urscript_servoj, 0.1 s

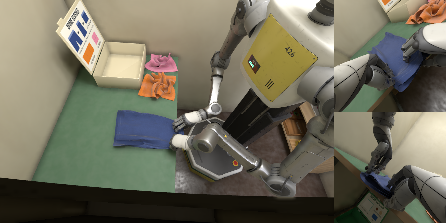R joints -7 19 -62 92 -87 -56 105, 411 -26 791, 68 4 -74, 73 5 68, 26, tips 14 26 134, 25 68 136, 6 68 135, -11 69 131. L joints 3 23 -48 119 5 -69 20, 443 67 807, 0 0 -100, -82 57 0, 0, tips 18 -48 134, 25 -64 135, 6 -60 137, -11 -56 131. Torso joints 823. Base. Camera 609 308 1654, -17 -47 -87, -96 29 3
servoj([-0.1251, 0.3350, -1.0874, 1.6015, -1.5209, -0.9754, 1.8376]) # right
rq_move(191) # right
set_thumb([0.014, 0.026, 0.134]) # right
set_index([0.025, 0.068, 0.136]) # right
set_middle([0.006, 0.068, 0.135]) # right
set_ring([-0.011, 0.069, 0.131]) # right
servoj([0.0574, 0.3935, -0.8320, 2.0804, 0.0907, -1.1992, 0.3577]) # left
rq_move(255) # left
set_thumb([0.018, -0.048, 0.134]) # left
set_index([0.025, -0.064, 0.135]) # left
set_middle([0.006, -0.060, 0.137]) # left
set_ring([-0.011, -0.056, 0.131]) # left
set_torso([0.823])
set_base([0.000, 0.000, 0.0000])

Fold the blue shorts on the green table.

servoj([-0.1290, 0.3374, -1.0883, 1.6082, -1.5221, -0.9765, 1.8345]) # right
rq_move(213) # right
set_thumb([0.015, 0.031, 0.134]) # right
set_index([0.025, 0.062, 0.136]) # right
set_middle([0.006, 0.063, 0.135]) # right
set_ring([-0.011, 0.064, 0.131]) # right
set_thumb([0.022, -0.078, 0.118]) # left
set_index([0.022, -0.047, 0.129]) # left
set_middle([0.006, -0.047, 0.131]) # left
set_ring([-0.011, -0.056, 0.132]) # left
set_base([0.000, 0.000, -0.0001])
